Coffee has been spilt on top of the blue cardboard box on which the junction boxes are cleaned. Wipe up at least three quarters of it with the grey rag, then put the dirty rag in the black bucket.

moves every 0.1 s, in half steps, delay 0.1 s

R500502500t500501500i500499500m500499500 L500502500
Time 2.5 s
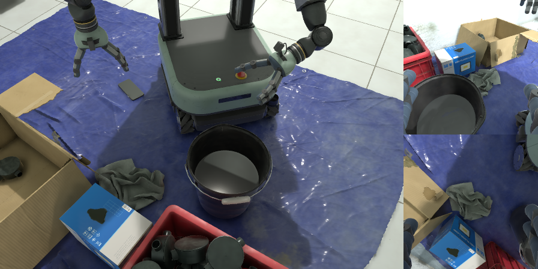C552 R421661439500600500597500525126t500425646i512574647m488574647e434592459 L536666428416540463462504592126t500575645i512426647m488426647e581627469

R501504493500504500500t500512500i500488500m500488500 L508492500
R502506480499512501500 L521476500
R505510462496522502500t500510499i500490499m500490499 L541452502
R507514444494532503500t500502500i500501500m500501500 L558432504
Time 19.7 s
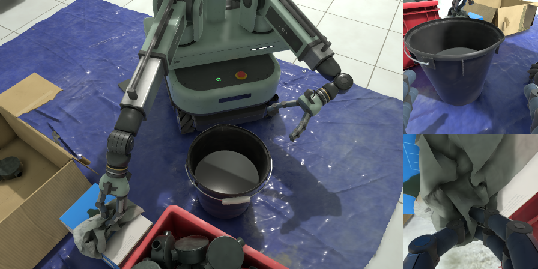C552 R429726345479579443594500466000t500495646i512506647m488504647e448674404 L570714431416540463462504592126t500575645i512426647m488426647e608683473

hold
hold
R500502500
hold
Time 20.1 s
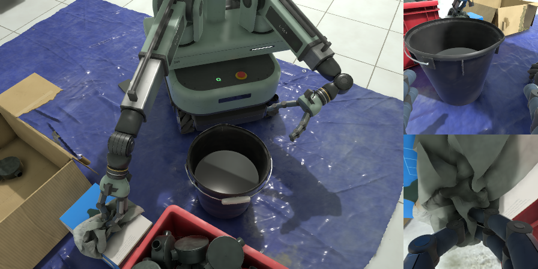C552 R429727345479579443594500466000t500495646i512506647m488504647e448676404 L570714431416540463462504592126t500575645i512426647m488426647e608683473

hold
hold
hold
hold
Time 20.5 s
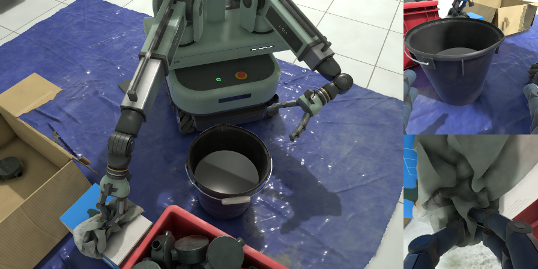C552 R429727345479579443594500466000t500495646i512506647m488504647e448676404 L570714431416540463462504592126t500575645i512426647m488426647e608683473

R500504500
hold
hold
R490502499
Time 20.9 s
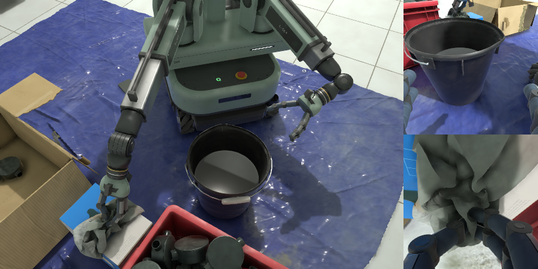C552 R429727345479579443594500466000t500495646i512506647m488504647e448676404 L570714431416540463462504592126t500575645i512426647m488426647e608683473

R479502497
R462502503
R450504514
R437504527
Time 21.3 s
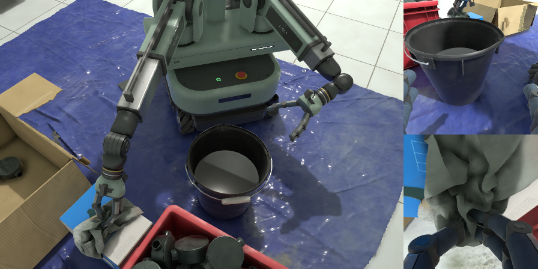C552 R425727345479579443594500466000t500495646i512506647m488504647e445676404 L570714431416540463462504592126t500575645i512426647m488426647e608683473

R431504537
R433502544
R439502549
R450504549
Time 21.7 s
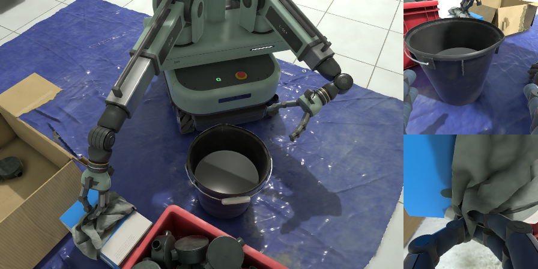C552 R413728352479579443594500466000t500495646i512506647m488504647e436676409 L570714431416540463462504592126t500575645i512426647m488426647e608683473

R461504546
R480504536
R497502527
R520502513
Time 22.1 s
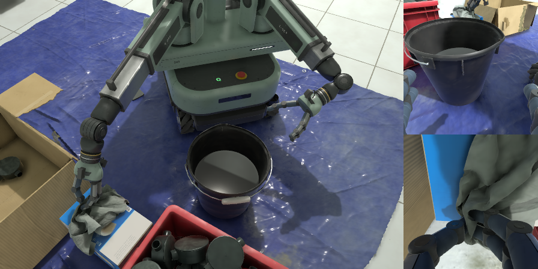C552 R407728360479579442594500466000t500495646i512506647m488504647e430676417 L570714431416540463462504592126t500575645i512426647m488426647e608683473

R535504500
R552504485
R561502475
R568502464
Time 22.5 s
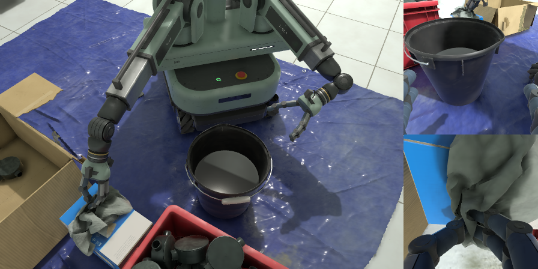C552 R413728359479579443594500466000t500495646i512506647m488504647e434676418 L570714431416540463462504592126t500575645i512426647m488426647e608683473

R570502456
R564502450
R554502449
R538504456
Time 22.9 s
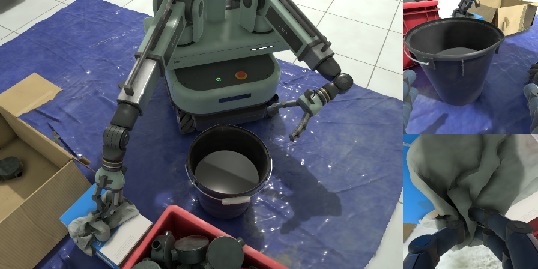C552 R425728351478579443594501466000t500495646i512506647m488504647e444677411 L570714431416540463462504592126t500575645i512426647m488426647e608683473

R522502464
R512488478
R510470492
R512446505
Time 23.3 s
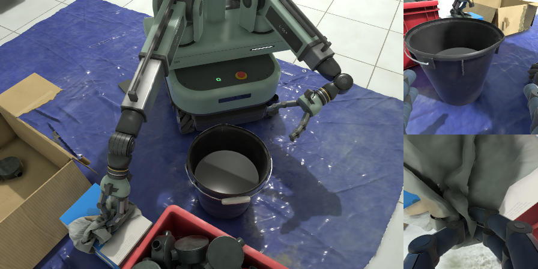C552 R429727346479579443594501466000t500495646i512506647m488504647e448676405 L570714431416540463462504592126t500575645i512426647m488426647e608683473

R518422513
R521400519
R528390523500498500500
R534390528501496499500
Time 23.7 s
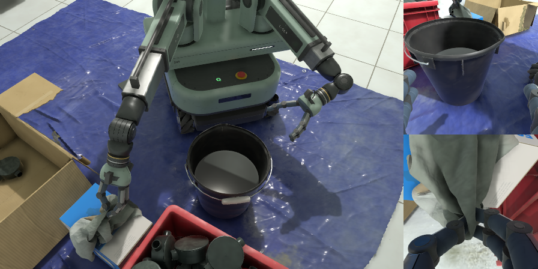C552 R432712348479579443594500466000t500495646i512506647m488504647e450666407 L570714431416540463462504592126t500575645i512426647m488426647e608683473

R543394533503494500500
R550400540506492500500
R556406546506490500500
R565414551507486498500
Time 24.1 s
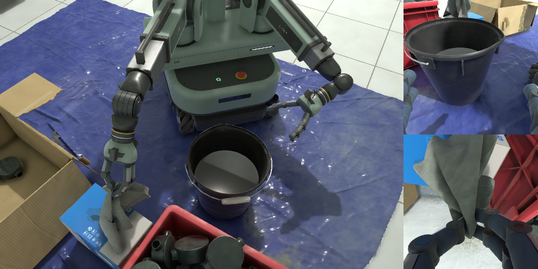C552 R440693354481580444595501470000t500495646i512506647m488504647e456649412 L570714431416540463462504592126t500575645i512426647m488426647e608683473

R570422556508484500500
R578432563510482498500
R581440566510482498500
R585446567511480497500
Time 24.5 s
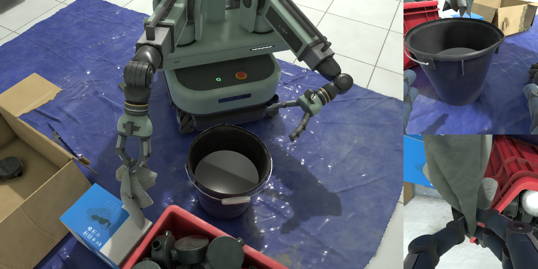C552 R453679365487583446598502479000t500495646i512506647m488504647e463636421 L570714431416540463462504592126t500575645i512426647m488426647e608683473

R587452568511478497500
R585456567510478498500
R581458566508480497500
R566464555508482497500
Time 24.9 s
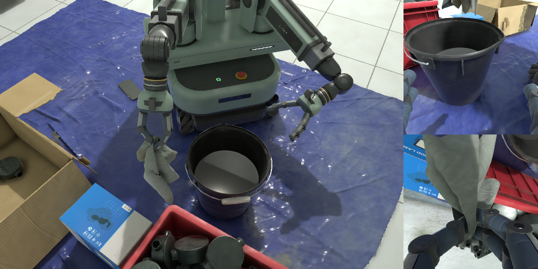C552 R469670377495586450600501492000t500495646i512506647m488504647e472627430 L570714431416540463462504592126t500575645i512426647m488426647e608683473

R551474542506486497500
R529486524504492498500
hold
R503500503
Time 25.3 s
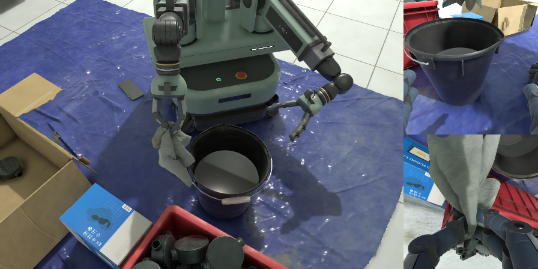C552 R478665384500588453600500500000t500495646i512506647m488504647e478622436 L570714431416540463462504592126t500575645i512426647m488426647e608683473

hold
R500502500
hold
hold
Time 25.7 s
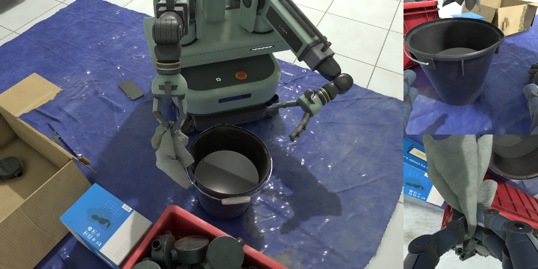C552 R478665384500588453600500500000t500495646i512506647m488504647e478621436 L570714431416540463462504592126t500575645i512426647m488426647e608683473

hold
hold
hold
hold
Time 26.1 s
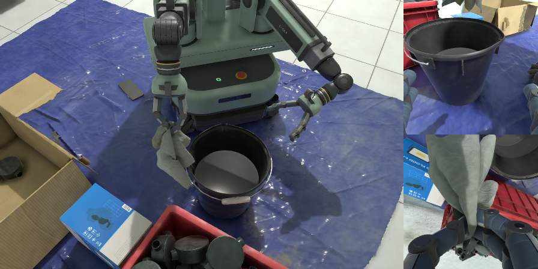C552 R478665384500588453600500500000t500495646i512506647m488504647e478621436 L570714431416540463462504592126t500575645i512426647m488426647e608683473

hold
hold
hold
hold
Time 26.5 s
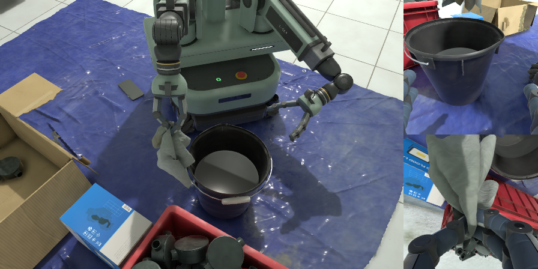C552 R478665384500588453600500500000t500495646i512506647m488504647e478621436 L570714431416540463462504592126t500575645i512426647m488426647e608683473

hold
hold
hold
R485506487499502501500
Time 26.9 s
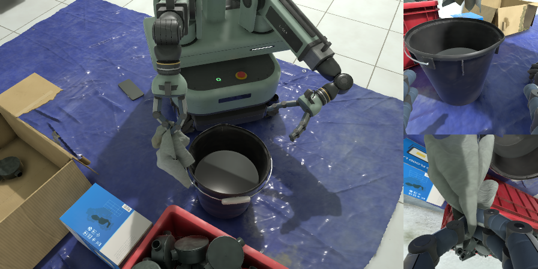C552 R478665384500588453600500500000t500495646i512506647m488504647e478621436 L570714431416540463462504592126t500575645i512426647m488426647e608683473

R470512470497506500500
R447522449496510502500
R432528432493514502500
R420532421492516503500
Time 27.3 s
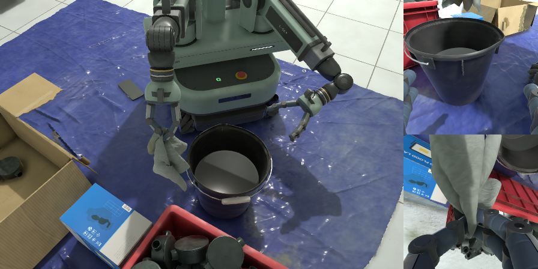C552 R472667378498587452600500496000t500495646i512506647m488504647e475623433 L570714431416540463462504592126t500575645i512426647m488426647e608683473

R416532417490518502500
R413532418490518502500
R411534416490518502500
R414538416490518502500
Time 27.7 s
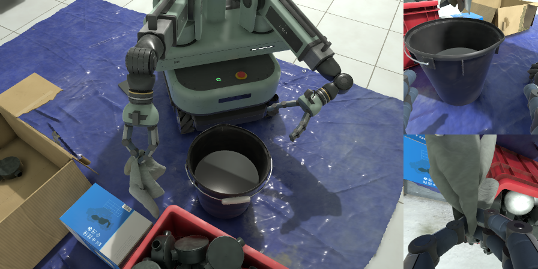C552 R456673363491585447599501485000t500495646i512506647m488504647e466628421 L570714431416540463462504592126t500575645i512426647m488426647e608683473

R416542417490518502500
R419550420490518502500
R423562427490516502500
R432578435490514502500
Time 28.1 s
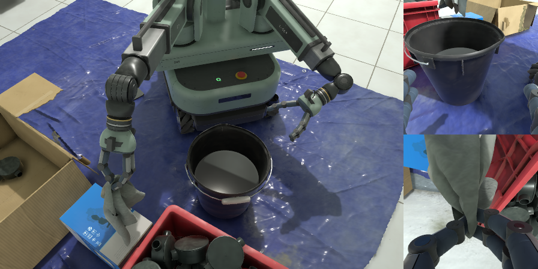C552 R441681348485582444597501474000t500495646i512506647m488504647e456635408 L570714431416540463462504592126t500575645i512426647m488426647e608683473

R444594446492512500500
R461608462
R476618478497504500500
R491624492499502501500
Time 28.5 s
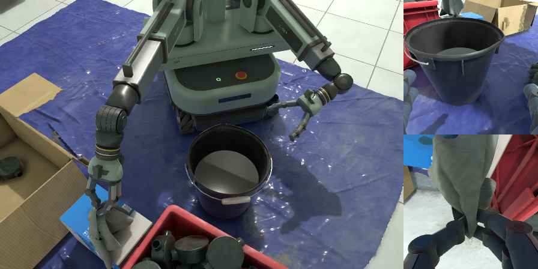C552 R431698339481579442595499468000t500495646i512506647m488504647e449649399 L570714431416540463462504592126t500575645i512426647m488426647e608683473

R499624499
R501612501
R501594501
R500574500
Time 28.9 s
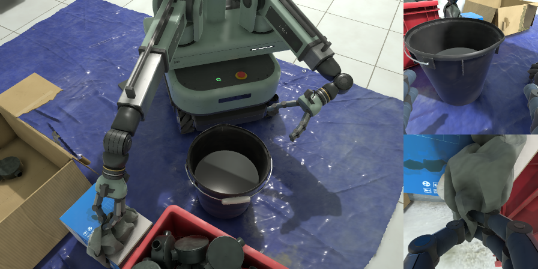C552 R430719339480579442594500467000t500495646i512506647m488504647e448667398 L570714431416540463462504592126t500575645i512426647m488426647e608683473

R500558500
R500536500
hold
hold
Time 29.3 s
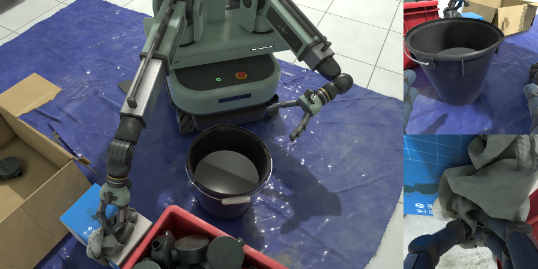C552 R430728339480579442594500467000t500495646i512506647m488504647e448676398 L570714431416540463462504592126t500575645i512426647m488426647e608683473

hold
hold
hold
hold
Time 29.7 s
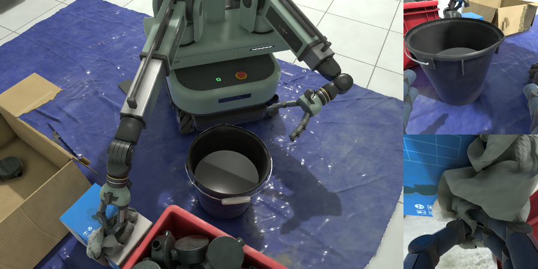C552 R430728339480579442594500467000t500495646i512506647m488504647e448677398 L570714431416540463462504592126t500575645i512426647m488426647e608683473

R500502500
R492504500
R479504502
R461504510
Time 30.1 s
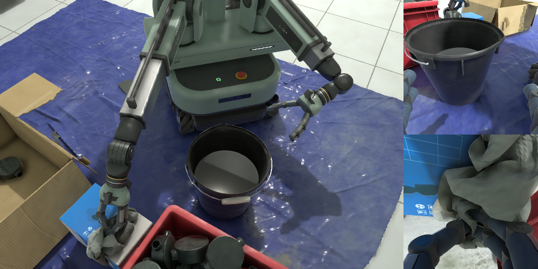C552 R430728339480579442594500467000t500495646i512506647m488504647e448677398 L570714431416540463462504592126t500575645i512426647m488426647e608683473

R447502519
R433502531
R428504540
R430504547
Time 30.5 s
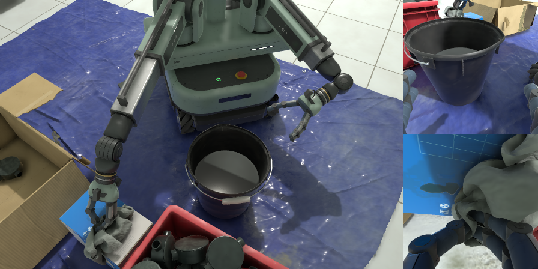C552 R420728343480579442594500467000t500495646i512506647m488504647e441677401 L570714431416540463462504592126t500575645i512426647m488426647e608683473

R436504550
R446504548
R458504543
R477502534
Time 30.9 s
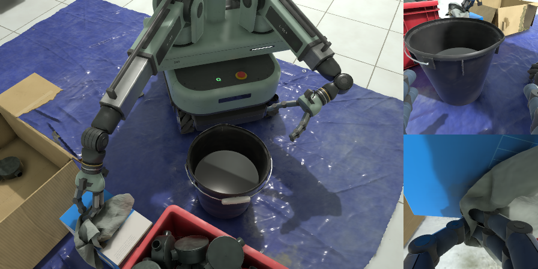C552 R409729351480579442595500467000t500495646i512506647m488504647e431677409 L570714431416540463462504592126t500575645i512426647m488426647e608683473

R498502523
R519502509
R537504496
R553504481
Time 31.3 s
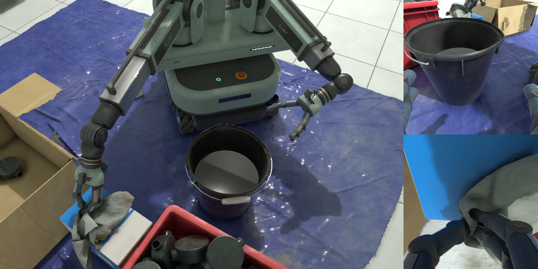C552 R409729355480579442595500467000t500495646i512506647m488504647e430677413 L570714431416540463462504592126t500575645i512426647m488426647e608683473

R564504469
R570502459
R572502454
R566502452
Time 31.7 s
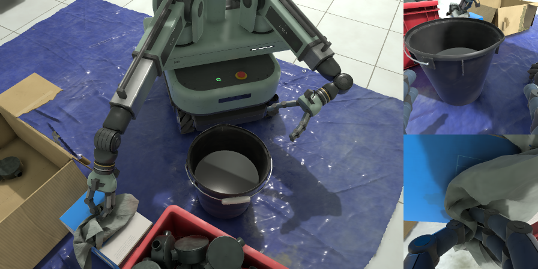C552 R420729349480579442594500467000t500495646i512506647m488504647e439677409 L570714431416540463462504592126t500575645i512426647m488426647e608683473

R557504452
R539504457
R523504466
R500502479
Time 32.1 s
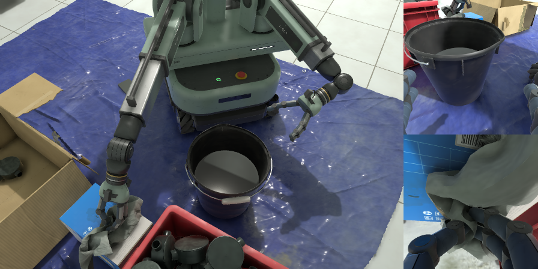C552 R429730341480579442594500467000t500495646i512506647m488504647e447678401 L570714431416540463462504592126t500575645i512426647m488426647e608683473

R484502491
R463504504
R448504518
R435504533
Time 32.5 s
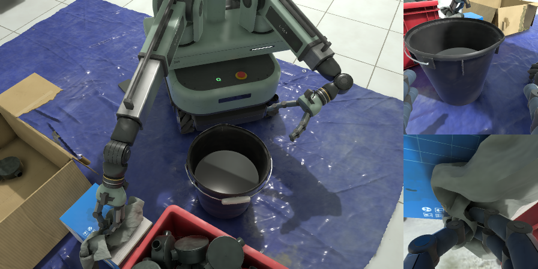C552 R426730340480579442594500467000t500495646i512506647m488504647e446678399 L570714431416540463462504592126t500575645i512426647m488426647e608683473

R430502541
R428502546
R434504548
R446504548
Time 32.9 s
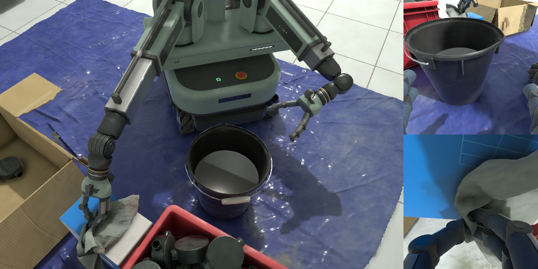C552 R414730347480579442595500467000t500495646i512506647m488504647e436678405 L570714431416540463462504592126t500575645i512426647m488426647e608683473

R460502544
R477502534
R498502523
R519504509
